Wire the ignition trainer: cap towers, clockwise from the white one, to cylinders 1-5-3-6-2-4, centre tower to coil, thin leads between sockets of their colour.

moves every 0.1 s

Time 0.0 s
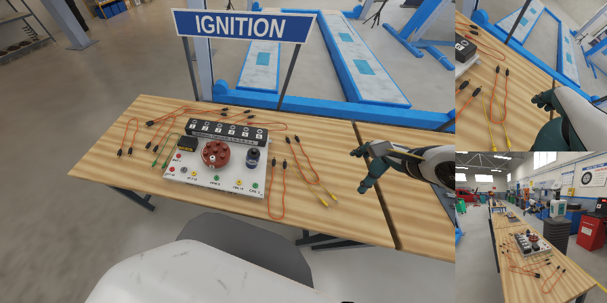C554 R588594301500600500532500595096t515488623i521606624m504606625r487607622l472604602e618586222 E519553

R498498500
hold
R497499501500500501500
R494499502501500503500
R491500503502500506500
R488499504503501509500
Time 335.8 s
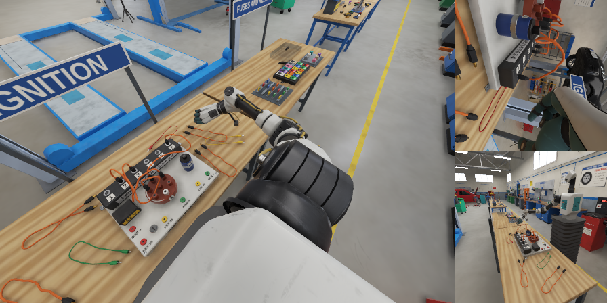C555 R460641403431551551438495422017t515525625i515569625m506544575r490540566l479539560e549598333 E448555

hold
hold
hold
hold
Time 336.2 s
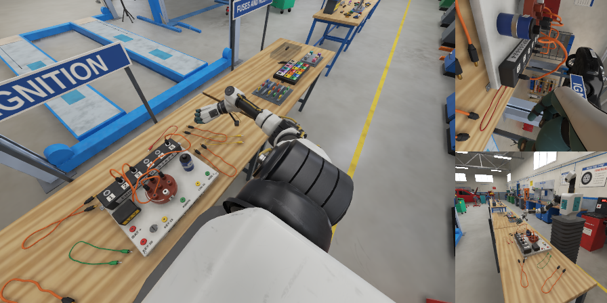C555 R460641403431551551438494422017t515525625i515569625m506544575r490540566l479539560e549598333 E448555

hold
hold
hold
R500500498
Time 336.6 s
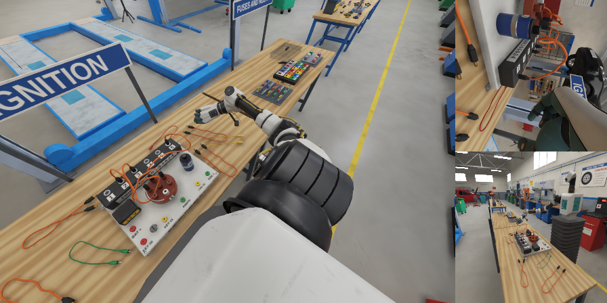C555 R460641403431551551438494422017t515525625i515569625m506544575r490540566l479539560e549598333 E448555

R502505491498500497500
R504513483496500493500
R506521475493500489500
R507527468491500486500
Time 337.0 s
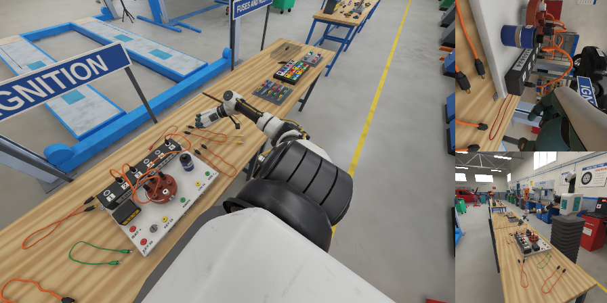C555 R462646399434558549438495422017t515525625i515569625m506544575r490540566l479539560e551600331 E448555

R508531465491500484500
R507532466491500484500
R504532477492500486500
R500529490493500490500
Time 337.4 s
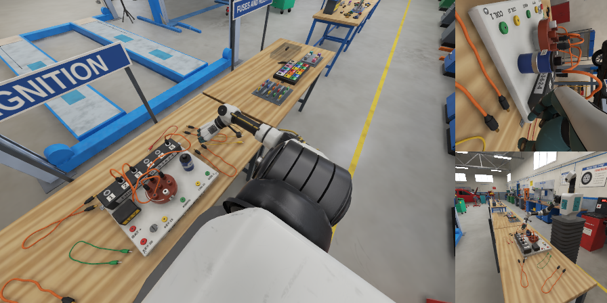C555 R466662384451578539437500422017t515525625i515569625m506544575r490540566l479539560e551606325 E448555

R497524498496500494500
R497518500
R499509500
hold
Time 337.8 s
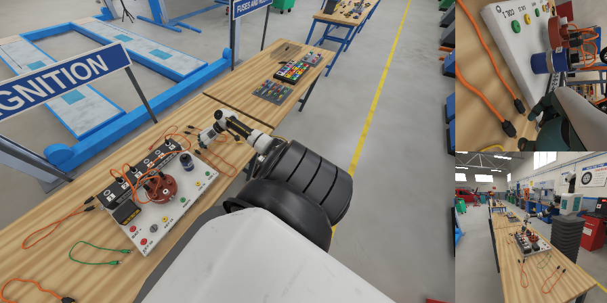C555 R466671384455582536437500422017t515525625i515569625m506544575r490540566l479539560e544611323 E448555

hold
R500498498
hold
R499502500
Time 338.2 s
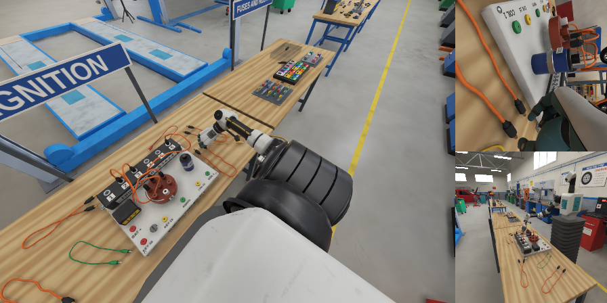C555 R466671384455582536437500422017t515525625i515569625m506544575r490540566l479539560e544611324 E448555

R499508501
R499513500
R499514500
R498512500
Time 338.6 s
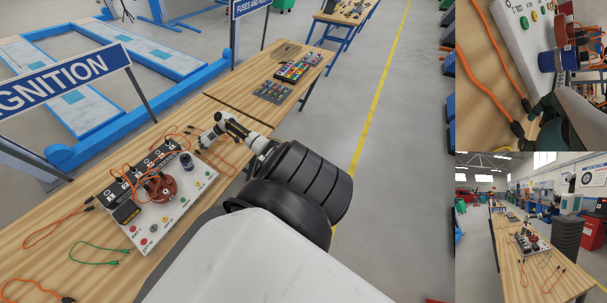C555 R465675384455582536437500422017t515525625i515569625m506544575r490540566l479539560e540612323 E448555

R499509500
R499506500
R499505500
R499503499
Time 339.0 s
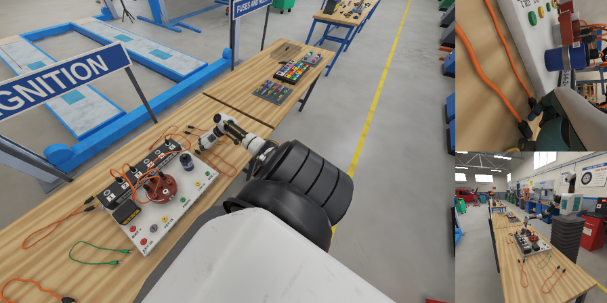C555 R465680385455582536437500422017t515525625i515569625m506544575r490540566l479539560e537613323 E448555

hold
hold
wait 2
R500498500
R500499501
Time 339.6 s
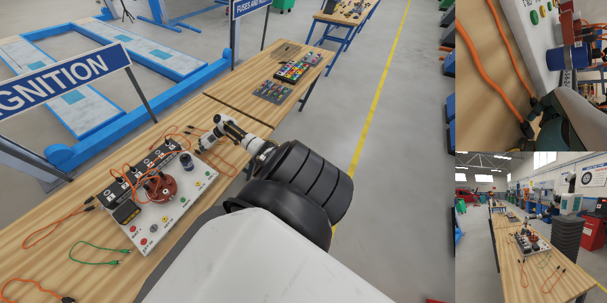C555 R465681385455582536437500422017t515525625i515569625m506544575r490540566l479539560e536614323 E448555

hold
hold
hold
Rt500506500i499496500
Ri500496500
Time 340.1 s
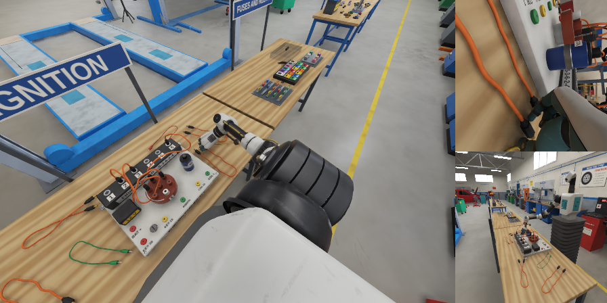C555 R465681385455582536437500422014t514527625i515568625m506544575r490540566l479539560e536613323 E448555

R500499498i500495500
Rt501505500i501495500
Rt500505500i500495500
Rt500505500i500494500
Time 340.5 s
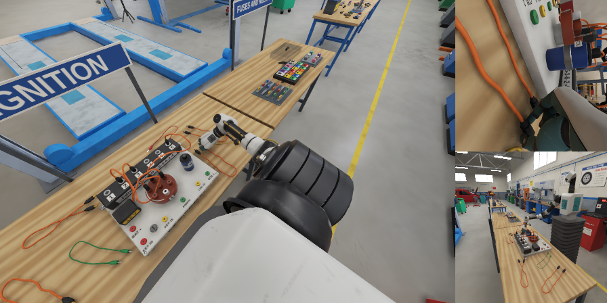C555 R465681385455582536437500422006t515533625i515564626m506544574r490540566l479539560e536613323 E448555

Rt500505500i500494500
Rt501501500i501493500
Rt502510497i502489497m500500499r500500499l500500499
Rt503520492i504480492m500500497r500500497l500500497
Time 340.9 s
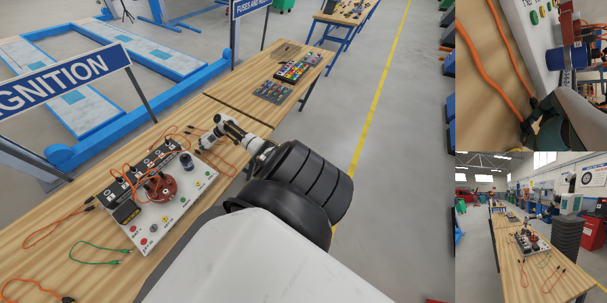C555 R465681385455582536437500422004t515534625i515561626m506544574r490540566l479539559e536613323 E448555

Rt503529487i505473487l501500497
Rt503527488m500500497r500500497
Rt503527489i505472487m500500497r500500497l501501497
Rt503526489i504472487m500500497
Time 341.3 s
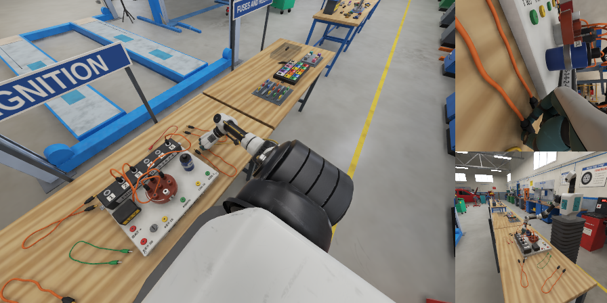C555 R465681385455582536437500422002t515536624i515561626m506544570r490540562l479540555e536613323 E448555

Rm500500497r500500497
Rt503524490i505475489m500500497r500500497l500500498
Rt504526489i505472488m500500497l500500498
Rm500500497r500501497l500500498
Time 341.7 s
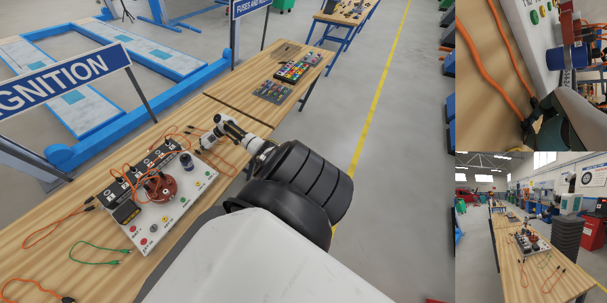C555 R465681385455582536437500422002t515536624i515561626m506544567r490540559l479540553e536613323 E448555

Rm500500497l500501498
Rm500500497
hold
Rm500501498r500501499l500501499
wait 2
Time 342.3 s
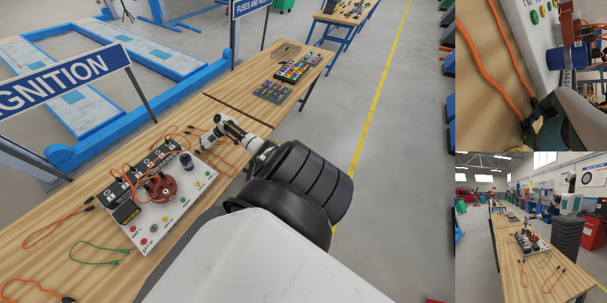C555 R465681385455582536437500422002t515536624i515561626m506545563r490542556l478542551e536613323 E448555

R500491499500499500500t504527488i506471487r499502499
R500483499
R499474500501499500500t503525490i505474488
R499469498502498499500t502516494i503482493
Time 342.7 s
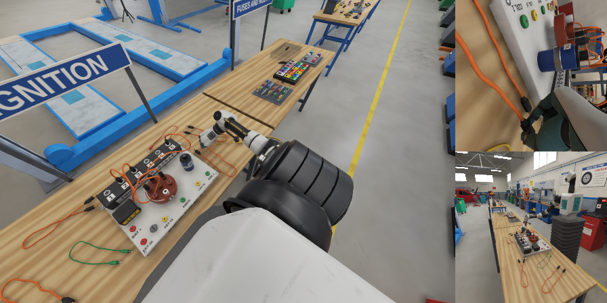C555 R465673385455582536438501421002t515536624i515561626m506545562r490543556l478542551e540612323 E448555

R499459498504495499500t502513496i503485495
R498450497505494499500
R497442497506493498500t502515495i503484494
R497439496507494497500
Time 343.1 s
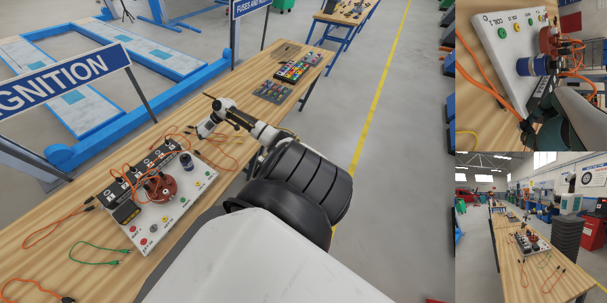C555 R464652385454580539446509417003t515535624i516561626m506545562r490543556l478542551e548605327 E448555

R497438496508494497500t502518494i502481493
R496439496508495497500t502521492i503479492
R496439496507496497500t503524491i504476490
R496440496507498498500t503526489i505474488
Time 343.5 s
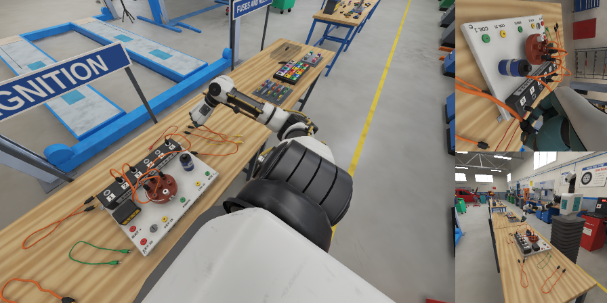C555 R463629383455578544451520415003t515535624i516561626m506545562r490543556l478542551e555593334 E448555

R496439496508499498500t504529488i505471487
R496438496508500498500
R496438496507501500500
R496439497506503501500
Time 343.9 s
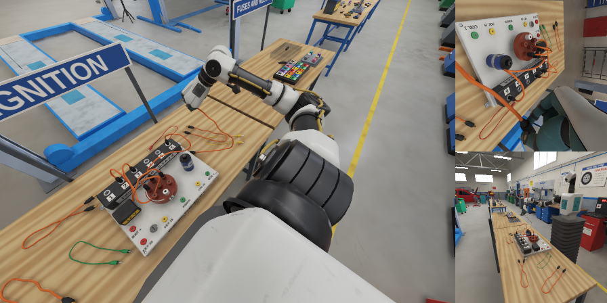C555 R462600382456572554451531419002t515536624i515561626m506545562r490543556l478542551e559578340 E448555

R496439497506504503500
R496440497505505504500
R496440499503507506500
R496442501501508509500
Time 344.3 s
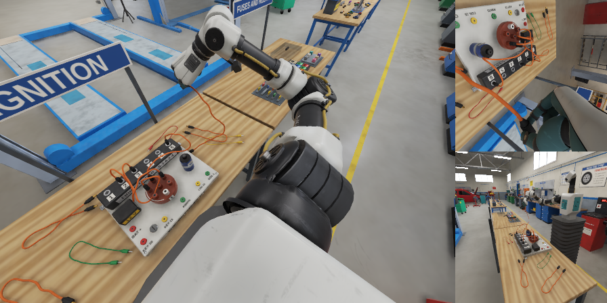C555 R461578382457567561443533424002t515536624i515561626m506545562r490543556l478542551e559568344 E448555

R498445510496511511500
R501453521491514513500
R503472535483517514500
R505489546477519513500
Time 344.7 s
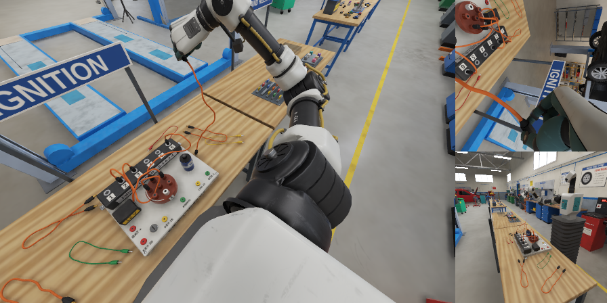C555 R462559394458569559423506437002t515536624i515561626m506545562r490543556l478542551e555566346 E448555

R506497549474518514500
R506499547474517514500
R507504542474516513500
R506513535473515511500
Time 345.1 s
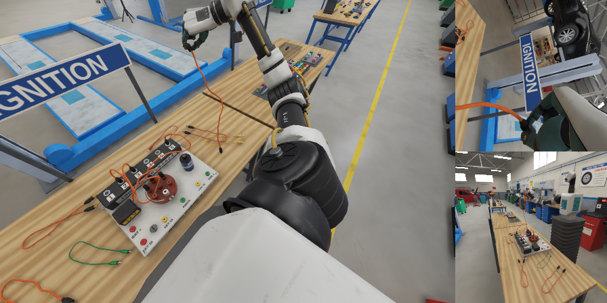C555 R465561412455581538413469463002t515536624i515561626m506545562r490543556l478542551e544571348 E448555

R504531524471514507500
R502548514469511502500
R501557508468510500500t504525490i505474489
R500558504468510501500t503521492i504477491
